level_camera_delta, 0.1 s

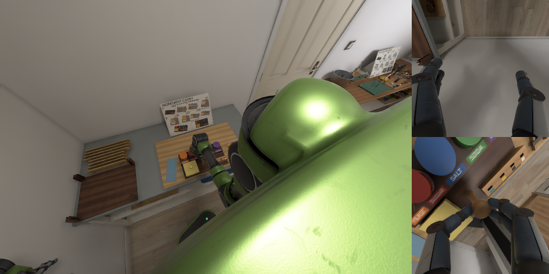R -22 897 438, 33 94 -9, 90 -34 -26, 25, tips 0 -21 144, 12 21 146, -12 21 146. L -639 787 -178, -14 99 2, 25 6 -97, 126, tips 0 75 145, 12 -74 147, -12 -74 147. Base. Head -45 55. Camera 1030, 0 82 57, 100 0 0

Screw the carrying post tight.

R500500500500518500484t500521491i500482494m500483495 L500500500 B500500500
